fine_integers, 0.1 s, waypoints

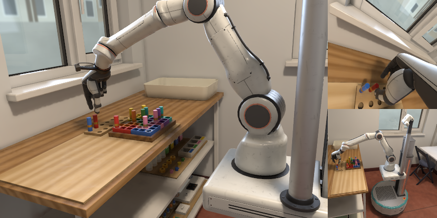R 774 -74 115, 6 -3 -100, 88 -46 7, 24, tips 21 35 176, 22 99 178, 9 62 105, -14 57 94, -30 55 85. Base. Camera -63 840 426, 46 -85 -27, -89 -46 -5
77362,-7413,11474,26380,15982,538,2421,2099,3465,17621,2160,9873,17806,910,6159,10538,-1383,5689,9367,-3048,5516,8472,0,0,0

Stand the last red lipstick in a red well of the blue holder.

77326,-7464,10887,26344,15981,558,2223,2199,3666,17621,2160,9573,17806,882,6129,10526,-1388,5648,9304,-3023,5514,8473,55,-85,0
